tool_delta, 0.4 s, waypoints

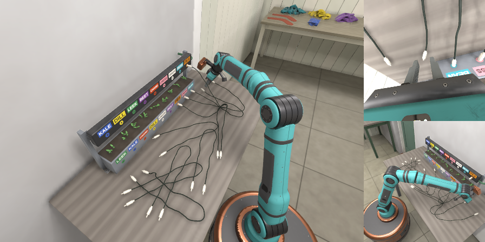R 166 761 1088, -30 93 21, -58 0 -82, 28. Camera 833, -1 72 69, 100 2 0

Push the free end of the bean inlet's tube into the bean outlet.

R492500518503499505500
